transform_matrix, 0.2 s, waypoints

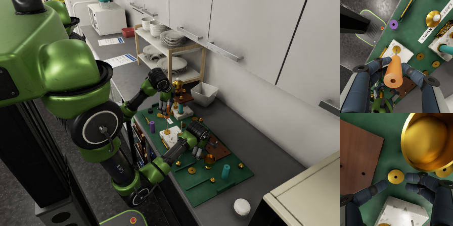R 542 -75 1033, 2 1 -100, -88 -47 -2, 33, tips 0 -25 130, 12 25 131, -12 24 131. L 460 144 1194, -2 -1 -100, 87 49 -3, 18, tips 0 16 145, 12 -18 146, -12 -19 147. Base. Camera 82 -623 1856, 36 70 -62, 89 -46 -1
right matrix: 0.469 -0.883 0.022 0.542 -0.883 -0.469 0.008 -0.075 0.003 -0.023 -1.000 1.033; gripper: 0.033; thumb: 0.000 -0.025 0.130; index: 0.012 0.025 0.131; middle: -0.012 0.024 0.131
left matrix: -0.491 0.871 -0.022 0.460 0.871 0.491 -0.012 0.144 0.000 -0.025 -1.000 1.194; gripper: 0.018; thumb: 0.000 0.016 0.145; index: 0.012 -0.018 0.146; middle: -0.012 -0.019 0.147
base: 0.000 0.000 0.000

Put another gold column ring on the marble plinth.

right matrix: 0.469 -0.883 0.022 0.543 -0.883 -0.469 0.009 -0.075 0.003 -0.024 -1.000 1.017
left matrix: -0.491 0.870 -0.032 0.460 0.871 0.491 -0.017 0.145 0.001 -0.036 -0.999 1.176; gripper: 0.003; thumb: 0.000 0.009 0.142; index: 0.012 -0.011 0.144; middle: -0.012 -0.012 0.145
